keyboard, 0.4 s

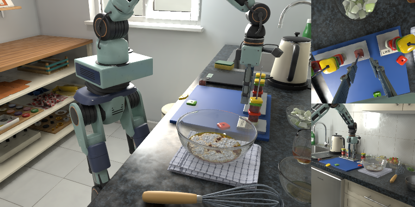R 326 368 897, 1 100 -1, -39 0 -92, 48. Base. Camera 442, 0 41 91, 100 0 0

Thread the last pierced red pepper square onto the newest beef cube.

> a50 r8 s45 e20
